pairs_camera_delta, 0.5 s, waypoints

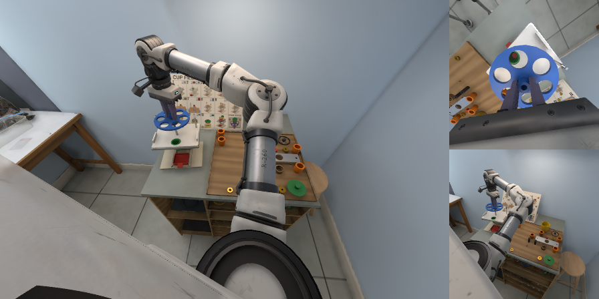R -214 -138 600, -1 67 74, -90 -33 29, 22. Base. Camera 1400, 0 -67 -74

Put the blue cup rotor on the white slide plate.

position x=+0 y=+6 z=+6 rotation rx=+0.0 ry=+0.0 rz=-0.7 grip=-9 | base forward=+0 left=+0 turn_left=+0.0
